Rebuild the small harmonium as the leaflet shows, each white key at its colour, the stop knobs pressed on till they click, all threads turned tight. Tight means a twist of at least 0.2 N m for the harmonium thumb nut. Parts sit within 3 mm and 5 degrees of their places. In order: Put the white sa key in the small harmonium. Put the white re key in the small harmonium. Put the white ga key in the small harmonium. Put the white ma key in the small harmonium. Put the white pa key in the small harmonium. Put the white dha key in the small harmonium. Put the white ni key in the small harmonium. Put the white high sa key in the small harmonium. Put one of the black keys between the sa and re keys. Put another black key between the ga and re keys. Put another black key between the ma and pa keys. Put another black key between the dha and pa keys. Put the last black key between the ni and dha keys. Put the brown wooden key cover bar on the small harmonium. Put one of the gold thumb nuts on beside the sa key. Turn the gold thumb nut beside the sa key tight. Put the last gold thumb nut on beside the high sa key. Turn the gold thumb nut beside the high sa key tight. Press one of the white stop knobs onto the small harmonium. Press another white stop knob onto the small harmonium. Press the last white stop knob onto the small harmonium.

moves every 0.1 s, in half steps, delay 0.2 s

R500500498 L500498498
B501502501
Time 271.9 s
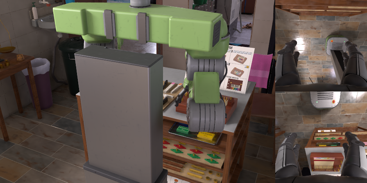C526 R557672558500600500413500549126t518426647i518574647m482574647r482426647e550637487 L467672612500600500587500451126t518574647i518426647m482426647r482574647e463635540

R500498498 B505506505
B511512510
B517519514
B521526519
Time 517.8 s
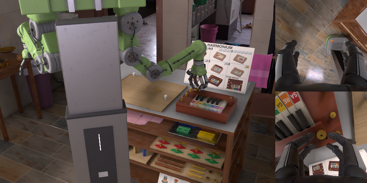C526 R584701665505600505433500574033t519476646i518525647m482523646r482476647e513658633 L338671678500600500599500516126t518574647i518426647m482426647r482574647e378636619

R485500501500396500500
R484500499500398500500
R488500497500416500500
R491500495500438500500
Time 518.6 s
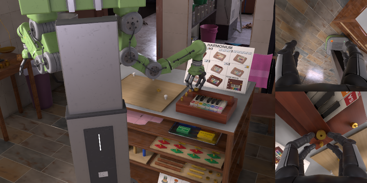C526 R579701666497600506408500460033t519476646i518525647m482524647r482476647e512654632 L338671678500600500599500516126t518574647i518426647m482426647r482574647e378636619

R497498499t500504500i500495500m500495500r500505500
hold
R497498499500502500500t500504500i500495500m500495500r500505500
Rt500504500i500495500m500495500r500505500
Rt500502500i500495500m500495500r500505500
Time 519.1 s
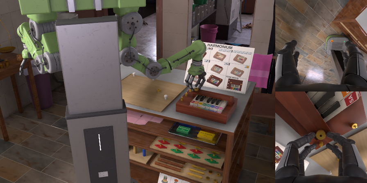C526 R579701666497600506408500460029t519478646i518523647m482522647r482478647e512654632 L338671678500600500599500516126t518574647i518426647m482426647r482574647e378636619

R499500498502502499500t500499500i500495500m500495500r500505500
Ri500500499m500495500r500505500
R499498498500502500500i500500499m500495500r500505500
R501498497m500495500r500505500
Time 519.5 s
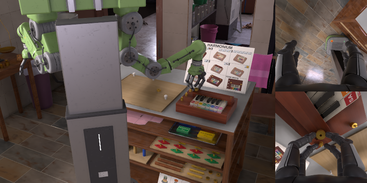C526 R579701666497600506408500461023t519480647i518519647m482515647r482485647e511654632 L338671678500600500599500516126t518574647i518426647m482426647r482574647e378636619

Rm500495500r500505500
R499500498500502500500m500495500r500505500
Rm500495500r500505500
R499498498t500505499i500492498m500493497r500507497
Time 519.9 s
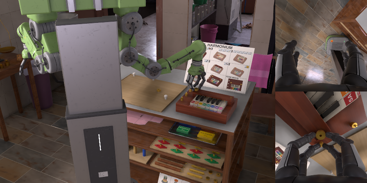C526 R579701666497600506408500462025t519479647i518519647m482510647r482490647e512654632 L338671678500600500599500516126t518574647i518426647m482426647r482574647e378636619

Rt500516494i500477491m500480488r500521488
R501498497500502500500t500526488i500465481m500468477r500532477
Rt500527486i500463478m500466475r500534475
Rt500527487i500462478m500466476r500535476
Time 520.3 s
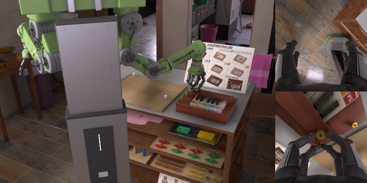C526 R579701666497600506407500463020t519481646i518517646m482505645r482495646e512654632 L338671678500600500599500516126t518574647i518426647m482426647r482574647e378636619

R499498498502502499500r500534476
hold
R501498497500506500500
R504498498500524500500
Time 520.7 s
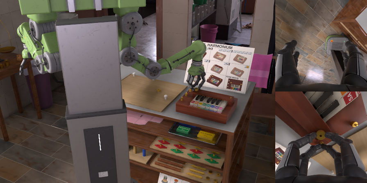C526 R579701666498600506407500464018t519482646i518517646m482505645r482495645e512654632 L338671678500600500599500516126t518574647i518426647m482426647r482574647e378636619

R506498499500548500500
R511498499500578500500
R514496498500600500500
R515498495500610500500
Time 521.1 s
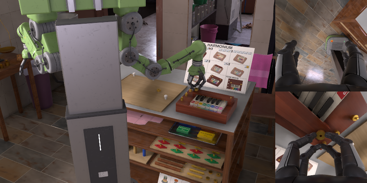C526 R580701667499600507401500489018t519482646i518517646m482505645r482495645e512655632 L338672678500600500599500516126t518574647i518426647m482426647r482574647e378636619

R514498491500612500500
R512496488500612500500
R511498486500612500500
R508498483500612500500
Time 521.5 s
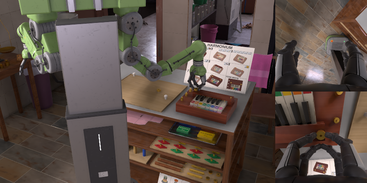C526 R583701666504600505423500564018t519482646i518517646m482505645r482495645e513658633 L338672678500600500599500516126t518574647i518426647m482426647r482574647e378636619

R505496482499612498500
R502498481499614498500
R498498481500614500500
R496496482500612500500
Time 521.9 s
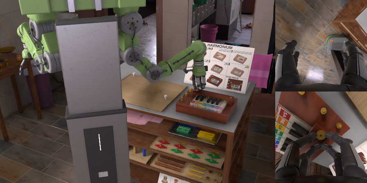C526 R585701663507600500495500600018t519483646i518517646m482505645r482495645e513660633 L338672678500600500599500516126t518574647i518426647m482426647r482574647e378636619

R492498484500608500500
R491498486500590500500
R493496490500566500500
R497498493501536502500
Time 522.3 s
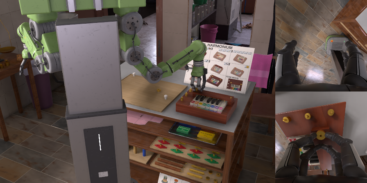C526 R584701659506600495568500573019t518482646i518517646m482505645r482495645e513661633 L338671678500600500599500516126t518574647i518426647m482426647r482574647e378636619

hold
R500496496500504500500
hold
hold
